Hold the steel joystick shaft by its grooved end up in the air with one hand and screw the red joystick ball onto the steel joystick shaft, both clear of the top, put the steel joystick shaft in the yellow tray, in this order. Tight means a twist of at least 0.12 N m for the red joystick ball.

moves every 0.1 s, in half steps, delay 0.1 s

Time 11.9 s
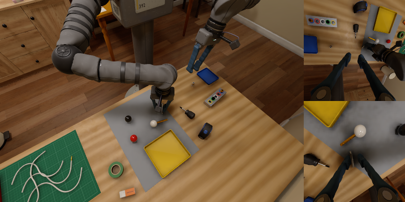C559 R512666336500600500400500506024e431586341 L544616359480596483420474447024e608571434

R506522499 L502500500
R502516500
hold
hold
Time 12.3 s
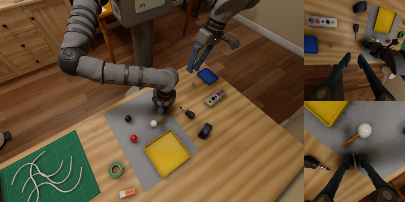C559 R513669336500600500400500507023e431588341 L544615359480596483420474447024e608571434

R500510500500498500490
R500508500500498500490
R500508500500498500490
R500508500500500500490
R500506502500500500493
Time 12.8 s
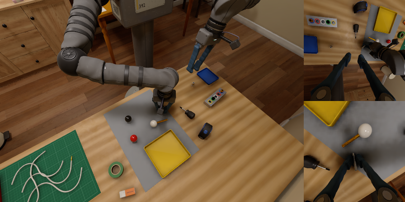C559 R513669335500600500400500506013e431588341 L544616359480596483420474447024e608571434

R500506502500500500493
R500506502500500500493
hold
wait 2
R498484498 L497504494499490506500
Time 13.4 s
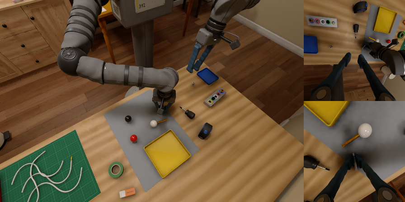C559 R513669336500600500400500506007e431588341 L544616359480596483420474447024e608571434

R497462492500502500500 L491508485497478512500
R495434473498510498500 L481518466496460524500e501540506
R488420459496522496500 L471526447495444534500e496558504
R484418440495536491500 L460538421495432546500
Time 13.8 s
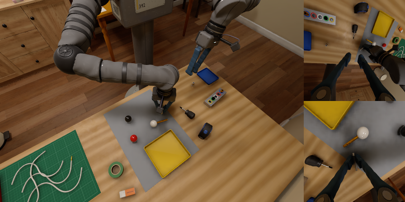C559 R512660332501600499401501511007e429583340 L541618354472593477436464432024e608576434

R479424431495546489500 L451544406497424552500
R478430423493554485500 L446548396498422558500
R476438421494556483500 L443550394501424564500
R476444419494558483500 L441552391505426569500
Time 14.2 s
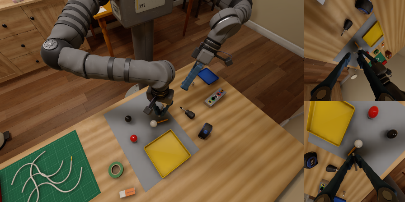C559 R508648320508599494409510540007e422579341 L532626338458582461485452414024e603590433

R478452421496560481500 L441550391507430571500
R481460428496558481500 L442546397509438569500
R482468438498552482500 L447538410509446565500
R487476452498544484500 L455530427508456557500
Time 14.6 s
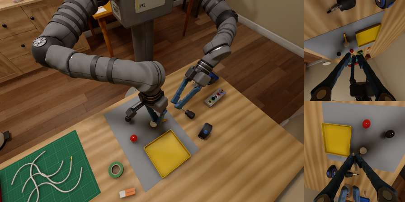C559 R505640307516598488430520568007e416579342 L522634320445565448537462415024e592604430

R491484467499536488500 L463520446507464547500
R496492481499522492500 L477512467505478531500
L490504485500488516500
hold
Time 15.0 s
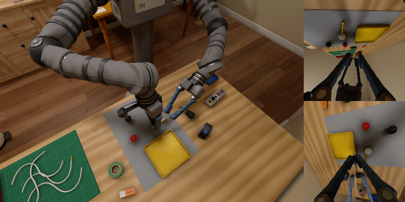C559 R504638302519597484443524578007e413580343 L517637313441554441557476421024e586611429

hold
hold
L483502486
L466502474
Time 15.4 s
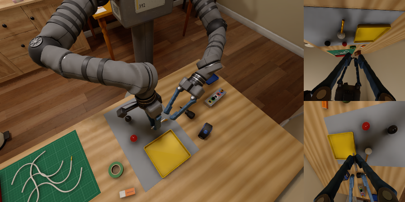C559 R504638302519597484443524578007e413580343 L517637312441554440557476422024e585611429

L457504469
L463502472
R500498500 L472502477
L478500482
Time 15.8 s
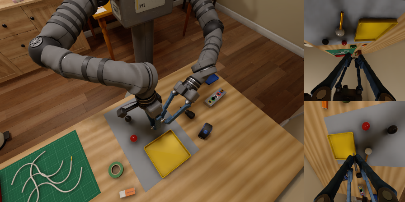C559 R504638302519597484443524578007e413580343 L510637307440554440557476422024e579610424

hold
L494500495
hold
hold
L500500500500500500476
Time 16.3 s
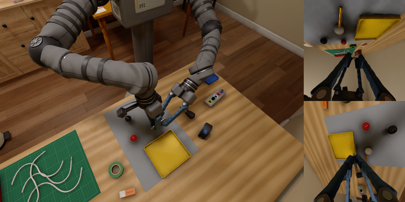C559 R504638302519597484443524578007e413579343 L509637306441554440557476422024e577610423

hold
hold
hold
hold
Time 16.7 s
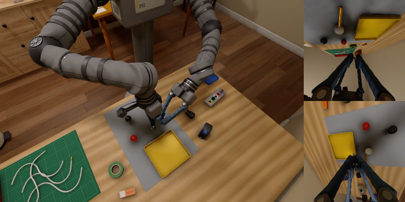C559 R504638302519597484443524578007e413579343 L509638306441554440557476422007e577610423

L500500500
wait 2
R500500502500500500540
R500500502500500500540
R500500500500500500540
R500500500500500500540
R500500500500500500537
L500500500
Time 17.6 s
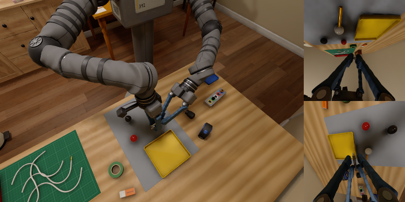C559 R504638302519597484443524578046e413580343 L509638306441554440557476422007e577610423

hold
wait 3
R494492499
R484474496
R463460486e471472505 L502500502
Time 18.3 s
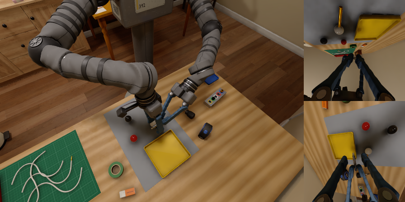C559 R503638302519597484443524578048e412579343 L509638306441554440557476422007e577610423

R437456469 L506500505
R414472457504494500500 L516500518
R406496454508486501500 L533500534
R413520463512478501500 L549500551
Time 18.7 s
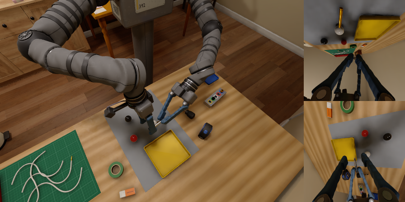C559 R492631297520597485441523578048e404575345 L510638308441554440557476422007e580611425

R428538478516472502500 L560500561
R440556494520466500500 L554500558
R453570505522462498500 L542500545
R467576511521462496500 L525500527
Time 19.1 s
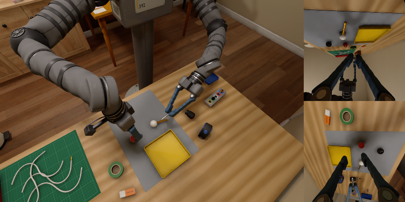C559 R480638294521598499428516568048e401576347 L520638317441554439558475422007e590613434

R478574514519466496500
R491556511512476497500
R495532508
hold
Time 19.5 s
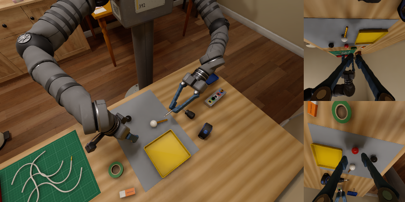C559 R476650296522597513417511555048e403580346 L522638320441554440557476422007e592614436

hold
R500500500500500500500 L500500500
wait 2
R502518500509500495500
R506538503517498490500
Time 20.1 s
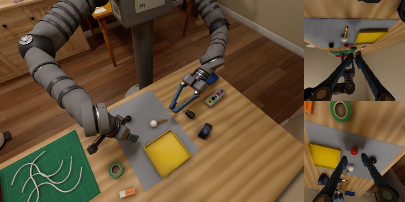C559 R476651296522597514417511554048e403580346 L522638320441554440557476422007e592614436

R508556505519498488500
R511560507515498490500
R511554507509498493500
R509546507
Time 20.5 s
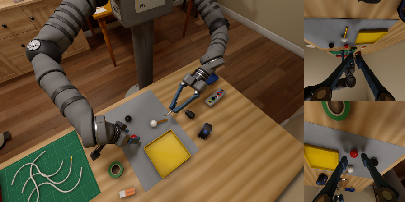C559 R477660297528593524417511554048e408586345 L522638320441554440557476422007e592614436

R508534505
R506526505
hold
R502506502
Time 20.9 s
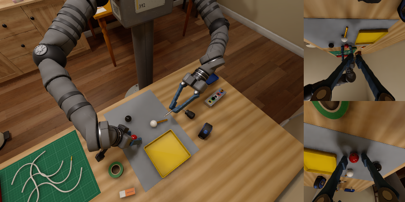C559 R479666298529592525417511554048e409588346 L522638320441554440557476422007e592614436

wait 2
R500500500
R500500500500500500460
R500500500500500500460
R500500500500500500460
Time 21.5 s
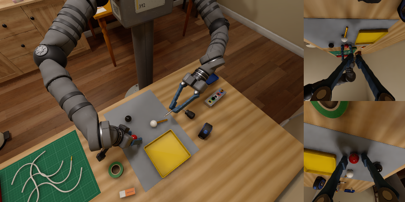C559 R479666298529593525417511554048e409588346 L522638320441554440557476422007e592614436

hold
R500500500500500500461
hold
hold
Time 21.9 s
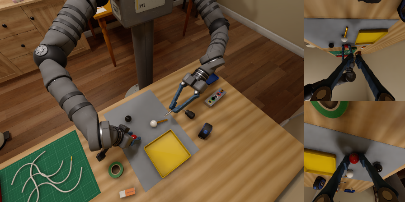C559 R479666298529593525417511554033e409588346 L522638320441554440557476422007e592614436

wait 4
R498478504 L496496502494504495500
R495454508500496500500 L491490505487508491500
R490428519494474499500 L480480514476514483500
R485418531492448501500 L470472521468518479500
R477414544488418501500 L457460530460520474500
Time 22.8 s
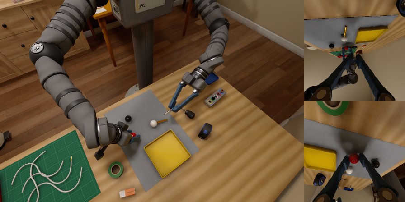C559 R478658300527593525413513547033e406583346 L520636321441552438551465422007e592615437

R475416550490398501500 L450454533457522471500
R472422555492386499500 L446450537455522469500
R474426558496380500500 L446450537457522469500
R474432558502378498500 L446450537459520470500
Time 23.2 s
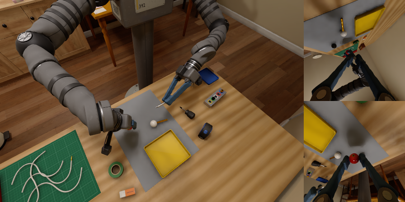C559 R473644309510595529402514489033e405573345 L512628327441546433533438429007e593616440

R474436558508378497500 L448452535461518470500
R476440556517380496500 L450454533461518470500
R478442556521380494500 L450454533461516470500
R480444556527382495500 L453456531463516470500
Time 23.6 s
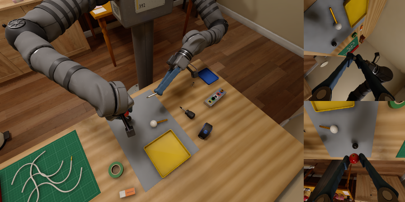C559 R469633318490594533434519427033e408563344 L503620333442540429512418444007e593617440

R482446558531382493500 L455458531465514472500
R486446559537384494500 L459462528465512472500
R490448557543388492500 L463464524467510472500
R496450556547396493500 L470470519468510475500
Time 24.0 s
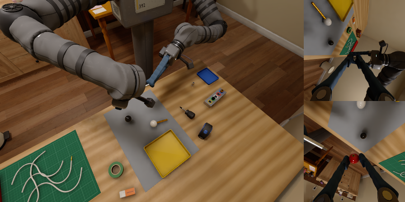C559 R466624328469589535496536407033e413553343 L495612338442534426493407463007e591618439

R505454551547406493500 L476478514474508477500
R514462544537430496500 L487488509484506484500
R519472532524456497500
R516484518514478499500
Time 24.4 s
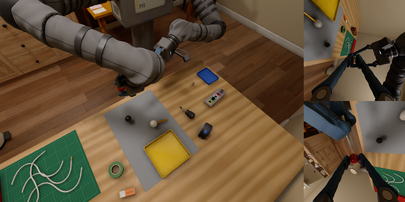C559 R467616337454581536542556429033e422544343 L491609341443531424480405477007e590618438

R509492509
hold
hold
hold
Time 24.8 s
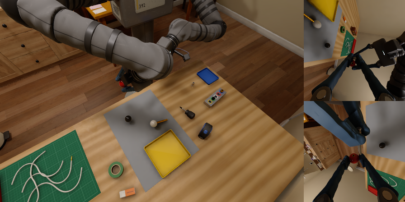C559 R469615339452580536547559434033e424543342 L491609341443531424479405477007e590618438

R514502485500500498500 L500500500
R525502474501500494500
R531500475 L500500500498500500500
R528498485
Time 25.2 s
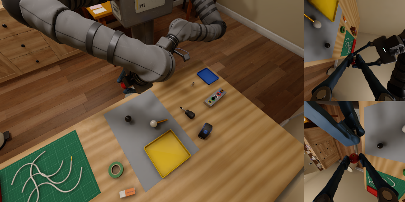C559 R472615336453580537548558434033e427543342 L491609341443531424479405477007e590618438

R519498494500500498500
hold
hold
hold
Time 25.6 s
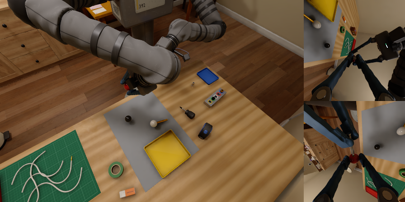C559 R474615335454581537549558434033e429543342 L491609341443530424479405478007e590618438

R504498500500500502500
R508494503
R512494503498500502500
R512494503
R510496503
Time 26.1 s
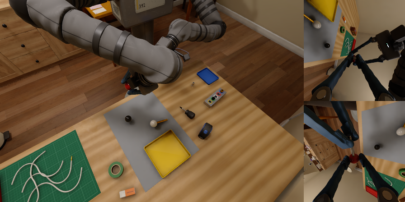C559 R476614335453581537548558434033e431542342 L491609341443530424479405478007e590618438

R508498503 L500500500496500498500
R506498505 L498500500475508489500e511504513
L496500500450516479500
L496500500432522473500
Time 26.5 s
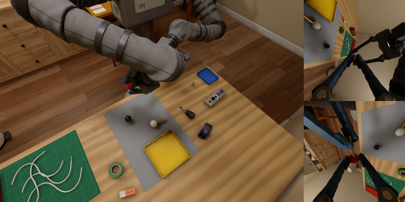C559 R476614335453581536548557434033e431542342 L492608341442526423475404486007e592619441

L496502500425524468500
L496502502423524468500
L496502502423524466500
L496502502423524466500
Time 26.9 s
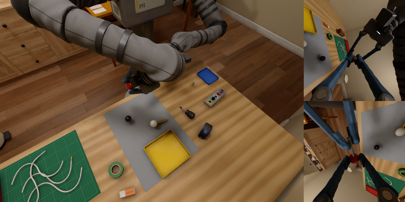C559 R476614335453581536548557433033e431542342 L492608340434503425460414532007e595621446

L496500502423524466500
L496502502423524466500
L496502502423524466500
L494502501423524466500
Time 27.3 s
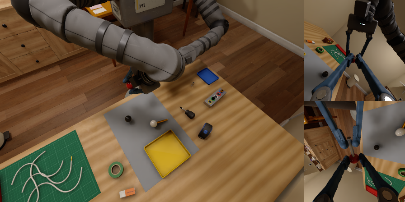C559 R477614336453581536548557433033e431542342 L492608341423484438454447571007e596618444

L496502504427522468500e477490467
L496504502450516479500e480496476
L496504502475508487500
R502496500502500500500
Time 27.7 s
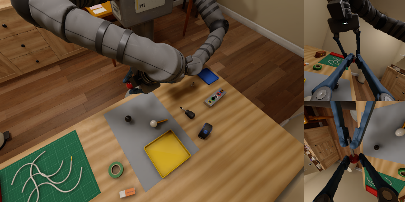C559 R477614336453581536548557434033e431542342 L491608341413477456459485590007e593617439

hold
hold
R494500497
R486502495
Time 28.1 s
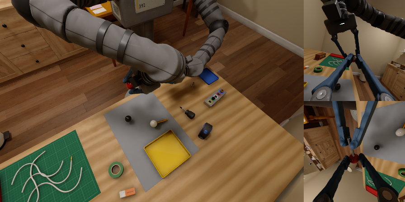C559 R476614335453580536548558434033e432542342 L491608341413477457459487590007e593616439

R484504494
hold
hold
hold
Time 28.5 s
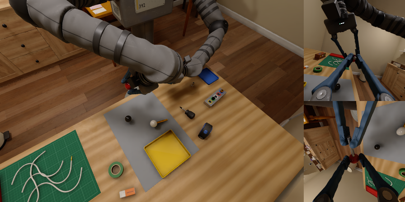C559 R475614335453580537548558434033e430542342 L490608341413478457459487590007e592617439

R500500498 L506498501505502488500
R506498501 L506498501511504475500
R508498503 L506500503516506465500
L504502502516506461500
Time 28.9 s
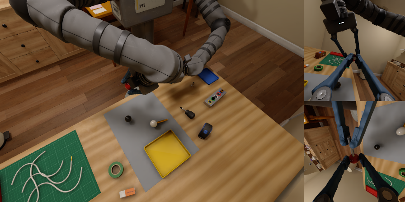C559 R476614335453580537548558434033e431542342 L490608341411487457459488590007e598607436

L500502502518506462500
L500502500518506462500
L500502500518506462500
L500502500516506463500
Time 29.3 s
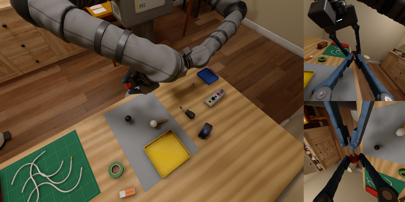C559 R476614335453580537548558434033e431542342 L491609341409511460459487590007e602583430

L500502500511504473500
hold
L500500500503500494500
hold
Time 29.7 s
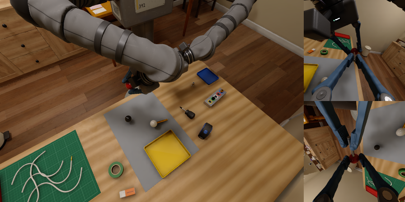C559 R476614335453580537548558434033e431542342 L491609341411526463459488590007e601570427

hold
R500500500500500500517
hold
hold
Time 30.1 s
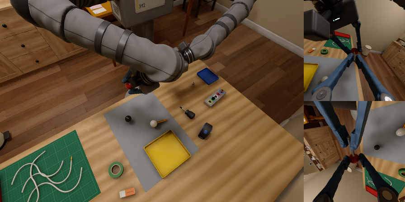C559 R476614335453580536548558434033e431542342 L491609341411527463459488590007e601569427

hold
hold
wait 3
R498500500500502498500 L498500500502500502500
R492504499506510484500 L492506499515496512500
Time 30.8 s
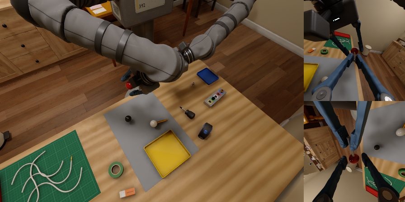C559 R476614335453580537548558434050e431542342 L491609341411527463459488590007e601569427

R484508500509520469500 L484510498528492521500
R478510500512528457500 L478514498538490526500
R476510500515530453500 L476516498541490528500
R478510502515530453500 L478516498541490530500
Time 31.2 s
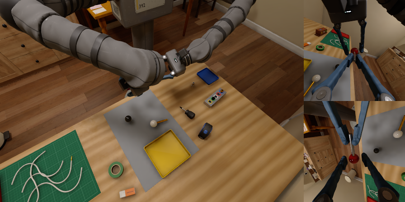C559 R473615335477585547551552431050e415550343 L488611341410522463458465583007e599574425

R478512500515530453500 L478518498541492530500
R478510500515530451500 L476516500541492530500
R478510500515530451500 L476514500543494531500
R478510500515532451500 L476516500543494529500
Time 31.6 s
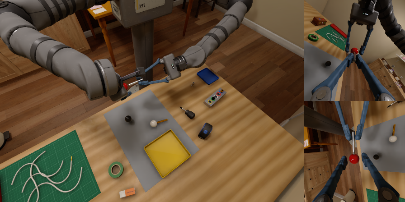C559 R469617335510583556552543426050e396559349 L484614341408515464463438569007e597581424

R478510500515532453500 L476514498543494529500
R478508500515532453500 L476516498543496529500
R478508500513530451500 L476516498543496531500
R478508500511526449500 L478516498543498531500
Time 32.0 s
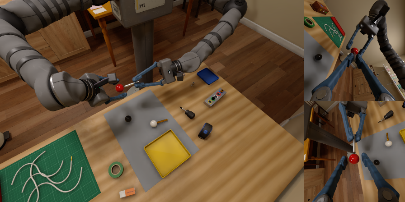C559 R465619336543570557549536420050e380566358 L480616340407508464474416548007e593586423

R478508500508522445500 L476516500541498530500
R478508498502518440500 L476516500543500529500
R478508498494516437500 L476516498543500529500
R476508498491516435500 L474516497543500529500
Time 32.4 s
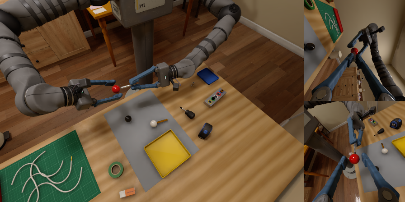C559 R462620335570549552549520415050e370569368 L475619340406501465490404525007e589591422

R476506498487516434500 L474516497543502529500
R476506498485518436500 L476516498543502529500
R478506496482520440500 L476516498543504529500
R482506496479518448500 L480512498543504527500
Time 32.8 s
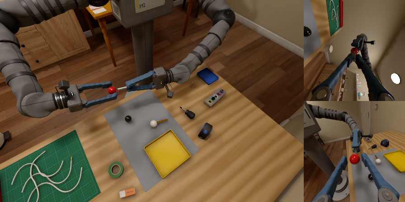C559 R458621335588522541543494410050e365570374 L471622340406494466507400498007e584596420

R486504497478514460500 L484510498542504522500
R492502499483508474500 L492506499531502515500
hold
R500500500
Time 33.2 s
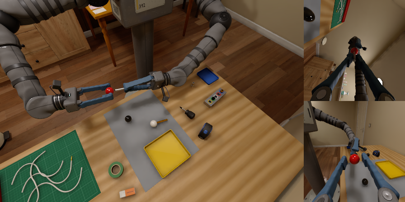C559 R456622335594509534535477409050e364571376 L469623339406491466517404479007e582597419

hold
hold
R500500500500500500460
R500500500500500500460
R500500500500500500460
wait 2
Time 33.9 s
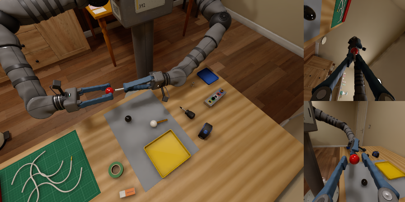C559 R456622335594509534535477409041e364571375 L469623339406491466517404478007e582597419

R500500500500500500460
hold
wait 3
R500500500508500503500 L500500500494500497500
R500500500543504516500 L500500500457496484500
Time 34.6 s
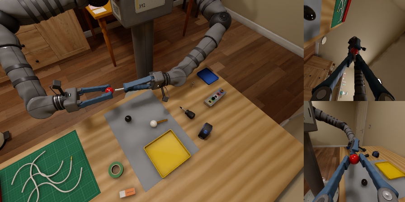C559 R456622335594509534535477409032e364571375 L469623339406491466517404479007e582597419

R500500500583508531500 L500500500417492469500
R500500502612510542500 L500500500386490458500
R500500500624510545500 L500500500374488453500
R500500500626512547500 L500500500372488453500
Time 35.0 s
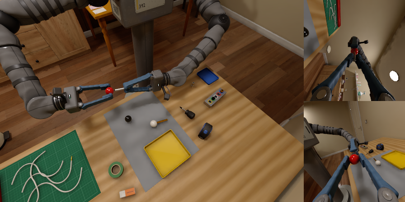C559 R456622335594509534530528409032e364571375 L469623339406491466499404527007e582602422

R500500500626512547500 L500498500372488455500
R500500500626512547500 L500498500372488455500
R500502500626512547500 L500498500372486453500
R500502500628512549500 L500500500372486453500
